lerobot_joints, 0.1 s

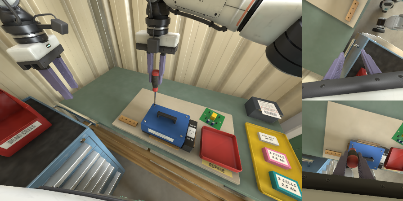R joints 111 -4 -92 53 -71 100 -109, 507 42 261, 0 0 -100, -22 -98 0, 29. L joints 108 67 -81 105 -76 112 -28, 400 350 257, 1 0 -100, -94 -34 0, 54. Torso joints 376. Base. Head 8 45. Camera 150 11 497, 70 10 -71, 14 -99 0
{"right_j1.pos": 111.2, "right_j2.pos": -4.0, "right_j3.pos": -91.5, "right_j4.pos": 53.3, "right_j5.pos": -71.2, "right_j6.pos": 100.0, "right_j7.pos": -108.6, "right_grip.pos": 22, "left_j1.pos": 107.9, "left_j2.pos": 67.3, "left_j3.pos": -80.8, "left_j4.pos": 105.5, "left_j5.pos": -75.6, "left_j6.pos": 112.2, "left_j7.pos": -28.3, "left_grip.pos": 42, "t1.pos": 375.5, "forward.pos": 0.0, "left.pos": 0.0, "turn_left.pos": 0.0, "pan.pos": 7.9, "tilt.pos": 45.1}

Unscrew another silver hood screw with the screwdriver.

{"right_j1.pos": 109.6, "right_j2.pos": -4.2, "right_j3.pos": -89.4, "right_j4.pos": 52.5, "right_j5.pos": -73.5, "right_j6.pos": 101.3, "right_j7.pos": -138.3, "right_grip.pos": 0, "left_j1.pos": 107.9, "left_j2.pos": 67.3, "left_j3.pos": -80.8, "left_j4.pos": 105.4, "left_j5.pos": -75.6, "left_j6.pos": 112.2, "left_j7.pos": -28.3, "left_grip.pos": 42, "t1.pos": 375.3, "forward.pos": 0.1, "left.pos": 0.0, "turn_left.pos": 0.0, "pan.pos": 7.9, "tilt.pos": 45.1}
